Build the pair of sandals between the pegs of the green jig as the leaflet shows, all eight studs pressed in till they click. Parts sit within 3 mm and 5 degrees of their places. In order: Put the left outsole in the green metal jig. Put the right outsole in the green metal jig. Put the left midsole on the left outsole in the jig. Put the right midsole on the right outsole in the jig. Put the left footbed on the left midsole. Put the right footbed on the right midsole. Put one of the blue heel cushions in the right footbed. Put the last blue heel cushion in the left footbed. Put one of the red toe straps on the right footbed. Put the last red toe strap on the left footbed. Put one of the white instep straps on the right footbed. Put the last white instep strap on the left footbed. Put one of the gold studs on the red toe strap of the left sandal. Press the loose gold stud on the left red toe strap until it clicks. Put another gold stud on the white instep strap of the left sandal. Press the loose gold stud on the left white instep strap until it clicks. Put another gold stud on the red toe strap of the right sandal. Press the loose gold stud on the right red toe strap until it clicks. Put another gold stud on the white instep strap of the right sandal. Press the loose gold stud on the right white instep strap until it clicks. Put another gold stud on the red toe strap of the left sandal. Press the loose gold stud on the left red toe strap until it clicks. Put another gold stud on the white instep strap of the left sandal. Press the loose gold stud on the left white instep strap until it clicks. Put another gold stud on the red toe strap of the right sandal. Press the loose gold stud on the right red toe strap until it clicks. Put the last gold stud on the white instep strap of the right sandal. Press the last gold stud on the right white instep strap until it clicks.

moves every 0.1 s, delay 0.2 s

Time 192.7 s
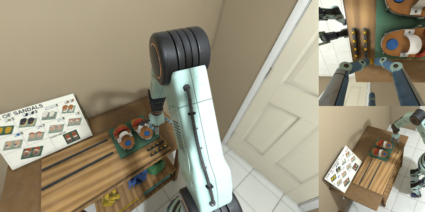C541 R495653374500600500493500600072t500485646i513506647m412551635e510524318

R445500507
R445500507500500500500
R446500507
R445500507
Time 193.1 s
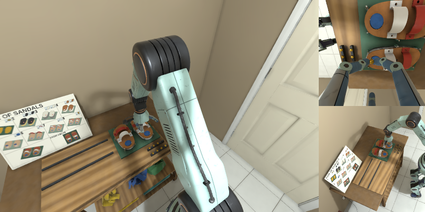C541 R470653377501600500493500600072t500485646i513506647m412551635e499530321

R446501507
R447504507
R449511507
R454519506
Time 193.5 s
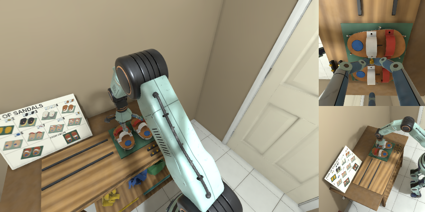C541 R445653380501600500493500600072t500485646i513506647m412551635e487539324

R469523504
R485522502
R495513501
R499505500
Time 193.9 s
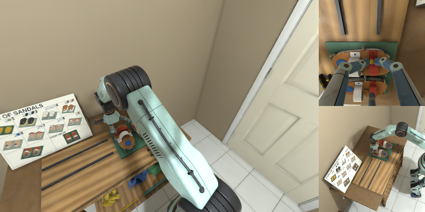C541 R432661382501600500493501600072t500485646i513506647m412551635e480549327

hold
hold
R500502500503500501500
R500504500505500501500
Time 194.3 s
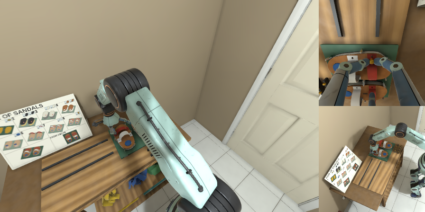C541 R431664382500600500493500600072t500485646i513506647m412551635e478551328

R501504499
R500503500
R500504501
R500504500
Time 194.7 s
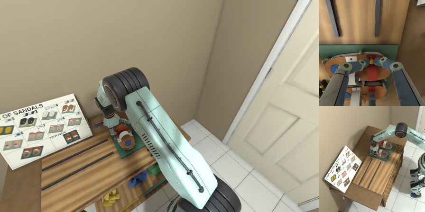C541 R430665382499600504493496600072t500485646i513506647m412551635e478551328

R500503500
R500502501
R499502501
R499502500
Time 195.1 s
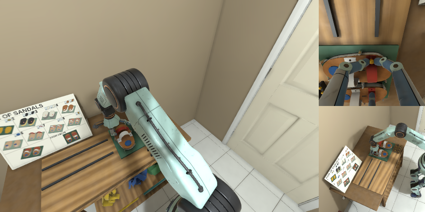C541 R430667382499600504493496600072t500485646i513506647m412551635e477551328

R500502500
R500502500
hold
hold
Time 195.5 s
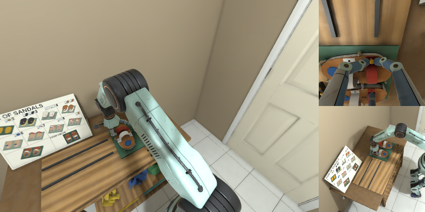C541 R430667382499600504493496600072t500485646i513506647m412551635e477552328

hold
Rt500498499i502501500
hold
Rt500498499
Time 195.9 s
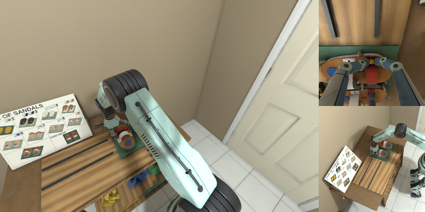C541 R430668382499600504493496600072t500485646i514506647m412551635e477552328

Rt500497500i502501500
Rt500496501i502501500
Ri501502500
Ri501502500
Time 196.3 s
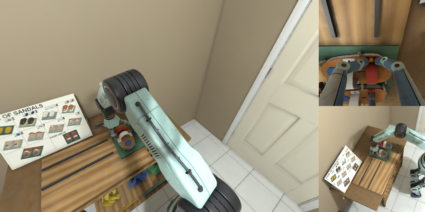C541 R430668382499600504493496600076t500482646i516508647m412551635e477552328

hold
Ri502501500
Ri502501500
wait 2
R502495498498500500500
R505491495496500499500
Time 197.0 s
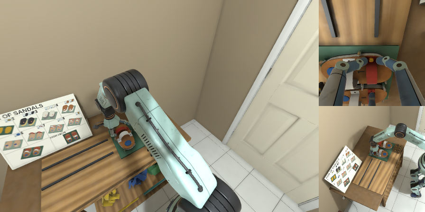C541 R430668382499600504493496600080t500480646i518510647m412551635e477552328

R508494493
R508501492
R505506494
R502508498
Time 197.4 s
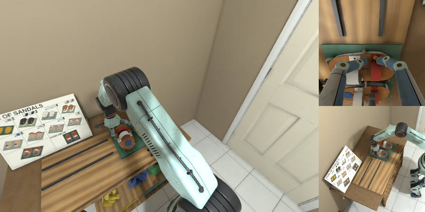C541 R433665380500600501493499600080t500480646i518510647m412551635e478550328

hold
hold
R501500499
R500495499
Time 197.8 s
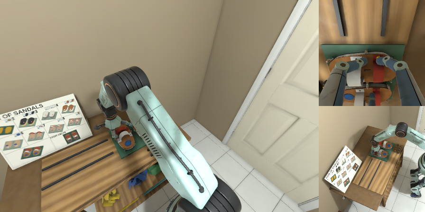C541 R433667379499600501493499600080t500480646i518510646m412551635e479550328

R497493503
R494494507
R493497508
R493499508
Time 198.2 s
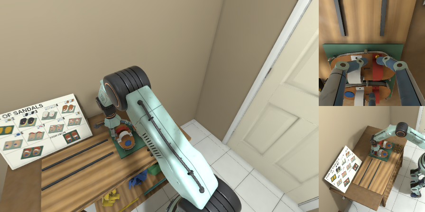C541 R432664380500600501493499600080t500480646i519511647m412551635e479549327

hold
R499500501
hold
hold
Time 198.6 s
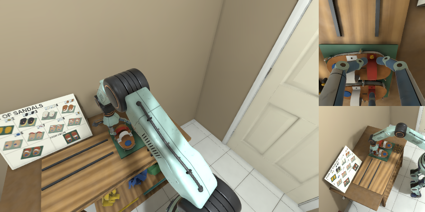C541 R430664382500600501493499600080t500480646i519511647m412551635e478552328

R502487500
R507475499
R524477495
R542489491
R551495490
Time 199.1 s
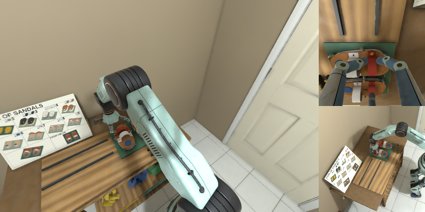C541 R433657382500600501493499600080t500480646i519511647m412551635e482545326

R553499489
R554500489
R553500489
R552500489
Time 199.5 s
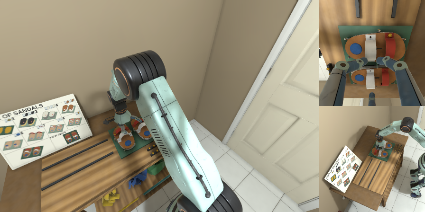C541 R452655378500600501493499600080t500480646i519510647m412551635e490536323

R552500489499500499500
R553501489
R551504490
R547514491
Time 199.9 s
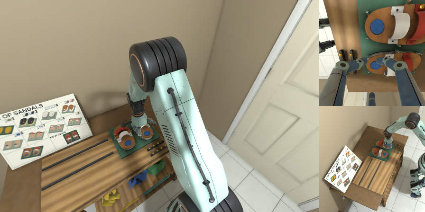C541 R478656373500600501493499600080t500480646i519510647m412551635e503527319

R540524492
R526527495
R513523497
R505513498
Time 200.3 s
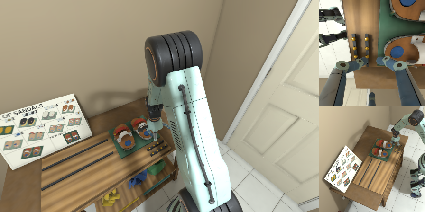C541 R496661369500600500493500600080t500480646i519510647m412551635e508527321

R501503499
hold
R500500500
R500502501
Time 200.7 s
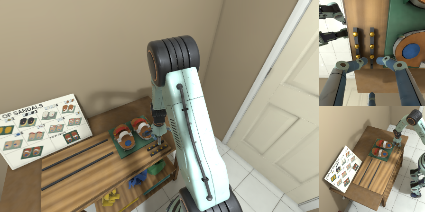C541 R500668368501600500493500600080t500480646i519510647m412551635e508530325

R500508501
R499514500
R499515500
R500513500
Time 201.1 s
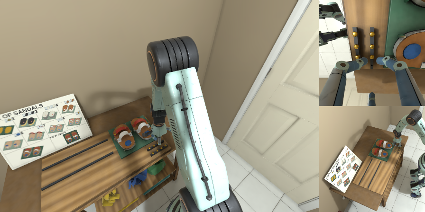C541 R500670369501600500493500600080t500480646i519510647m412551635e507532327

R500507500
hold
hold
Rt500502500i498499500
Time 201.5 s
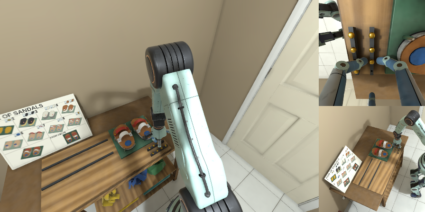C541 R500675368501600500493500600080t500480646i519510647m412551635e506534330

hold
Rt500502500
Rt500502500i498499500
Rt500502500
Rt500502500i498499500
Rt500502500i498499500
Rt500502500i498499500
Rt500503500i498499500
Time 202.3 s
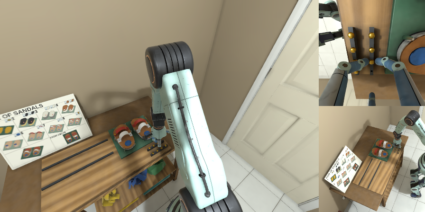C541 R500675368501600500493500600075t500483646i515509647m412551635e506534330

Ri497499499
Rt500502500
Rt500503499i497498499
R500498500
R500487500t500503499i498498500
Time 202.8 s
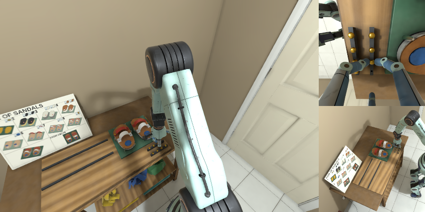C541 R500674368501600500493500600072t500486647i513508647m412551635e506534330

R500474500
R499463500i498497499
R496459500t500502500i498496498
R486465501t500501500i498495498
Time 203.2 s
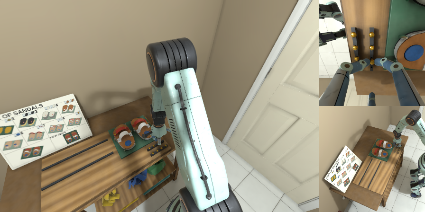C541 R500669368501600501493499600071t500487647i513508648m412551635e508530325

R478476501
R484488501
hold
hold
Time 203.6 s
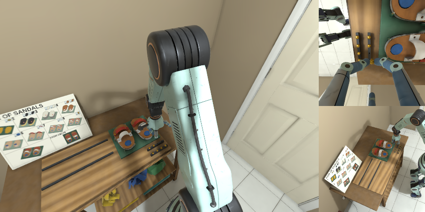C541 R494654369501600501493499600071t500486647i513507647m412551635e509523316

hold
R487500500
R472500501
R460500502
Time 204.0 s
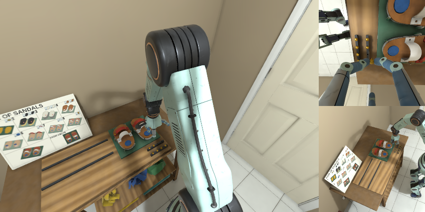C541 R493653369501600501493500600071t500486647i513506647m412551635e509523315

R451500502500500501500
R449501501
R447501502
R448501502
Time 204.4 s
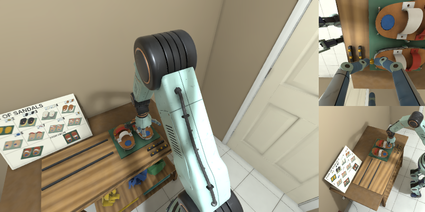C541 R476653369501600500493500600071t500486647i513506647m412551635e502526316

R449504502
R452512502
R458520502
R471523502
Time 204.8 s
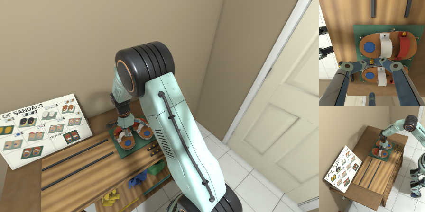C541 R451654370501600500493500600071t500486647i513506647m412551635e489535319

R485521501
R495513500
hold
hold
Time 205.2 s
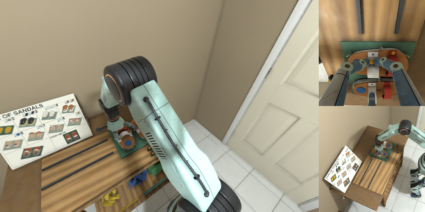C541 R440662371501600500493500600071t500486647i513506647m412551635e483541322

hold
R499503501500500497500
R498507501500500495500
R498510501
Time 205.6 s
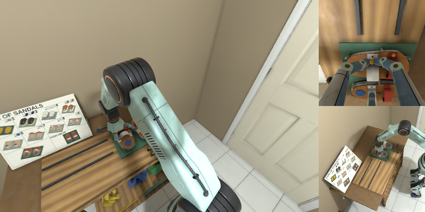C541 R440664371500600500493500600071t500486647i513506647m412551635e482543323

R499510500
hold
hold
hold
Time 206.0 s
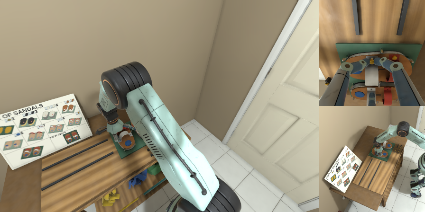C541 R439667371504600500493500600071t500486647i513506647m412551635e480545324

Rt500498500i502501500
hold
Rt500498500
R500501500500500499500t500498499i502501499
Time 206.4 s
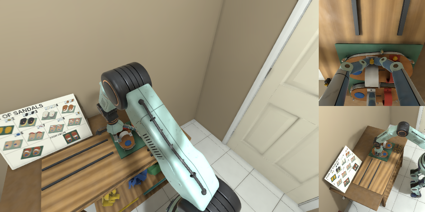C541 R439667371504600500493500600073t500485648i514507647m412551635e480545324

hold
Rt500498499i501502499
Rt500497500i502502500
Rt500497500i502502500
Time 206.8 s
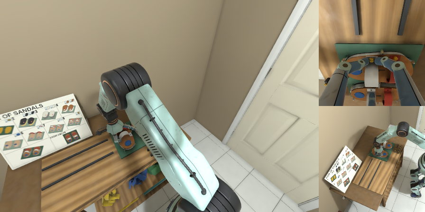C541 R439668371505600500493500600075t500483647i516508647m412551635e479546324

hold
hold
hold
R502494497500500503500
R505490495500500505500
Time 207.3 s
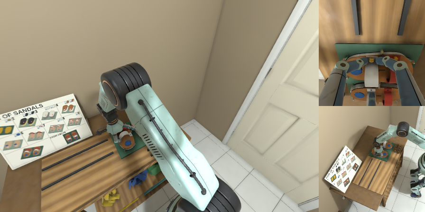C541 R439668371505600500493500600080t500479647i518510646m412551635e479546324

R508494492500500504500
R509502491
R505506495
R501508499
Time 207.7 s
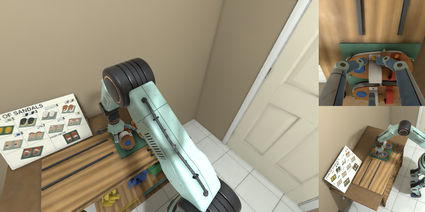C541 R441665369500600500493500600080t500479647i518510646m412551635e482542322

hold
hold
R502499499
R501494499
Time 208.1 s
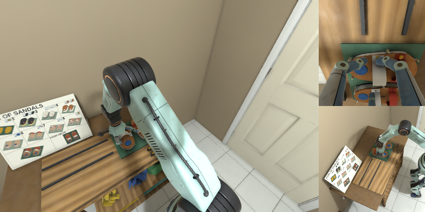C541 R442667368499600501493499600079t500479647i517509645m412551635e482541322

R497492503
R494493507
R493497508
R493499507
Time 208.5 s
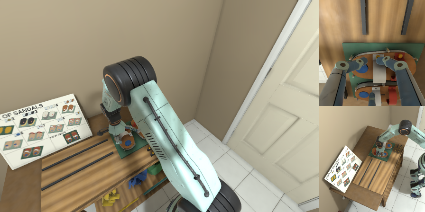C541 R442665368500600500493500600080t500479647i518510646m412551635e483541322

R496500504
R499500501
hold
hold
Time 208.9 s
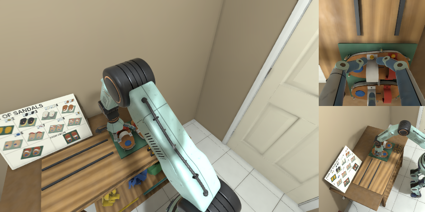C541 R439664371500600500493500600080t500479647i518510646m412551635e482542323

R503487500
R509475500
R526478498
R544489495
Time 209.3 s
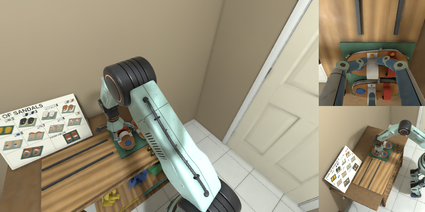C541 R441659371500600500493500600080t500479647i518510646m412551635e485539321

R551497495
R554499495
R555500495
R555500495
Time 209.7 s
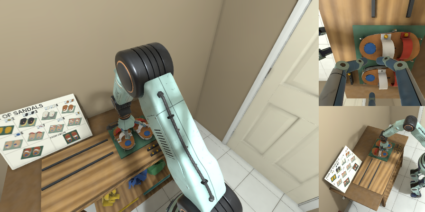C541 R462656369499600500493499600080t500479647i518510646m412551635e495530318

R555500495
R553500495
R555501494
R553504494
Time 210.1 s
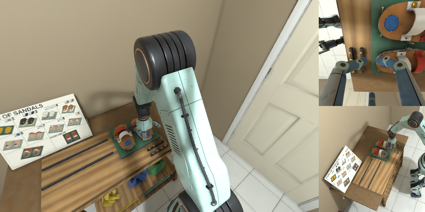C541 R483656367499600500493500600080t500479647i518510646m412551635e503526316

R548514496
R540524497
R527527498
R515523499
